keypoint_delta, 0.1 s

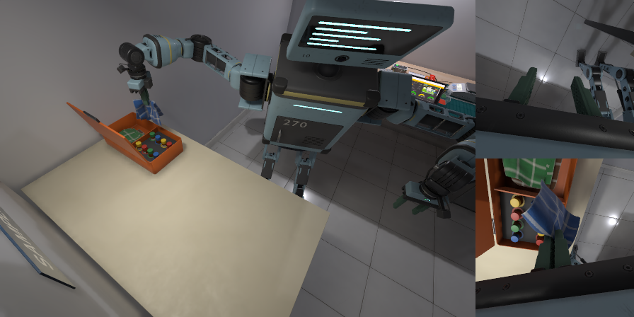R -380 577 845, 1 100 1, 16 -1 99, 3. L 659 681 399, 3 100 6, -93 0 36, 54. Base. Camera 831, 4 74 67, 100 -6 0

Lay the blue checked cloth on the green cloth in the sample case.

R485504542499500506502500496 L500500500 B500500500
